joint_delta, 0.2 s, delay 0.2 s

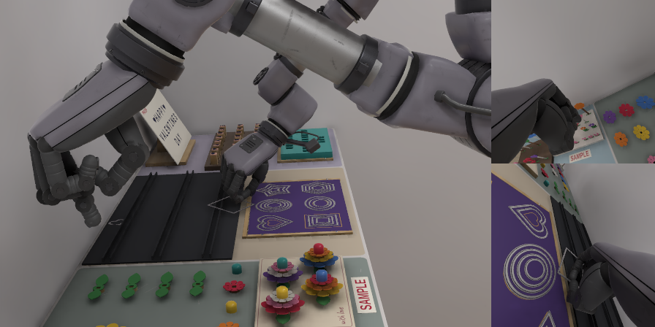R joints -36 41 79 131 -19 -128, 200 -469 3, 28 -19 -94, 79 60 12, 0, tips 15 40 108, 21 52 109, 5 44 70, -11 40 61, -27 38 56. L joints -10 4 132 3 -85 3, 394 281 283, 0 0 -100, -100 0 0, 0, tips 21 -44 80, 20 -47 125, 5 -44 74, -11 -40 66, -27 -37 59. Torso joints 742. Base. Camera 315 870 500, -9 -95 -30, -99 12 -7

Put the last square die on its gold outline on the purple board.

R439554582537541511501t501504498i500496498m500500496r500501497l500501497 L500499500500500500500t500500500i500500500m500500500r500500500l500500500 B500500500
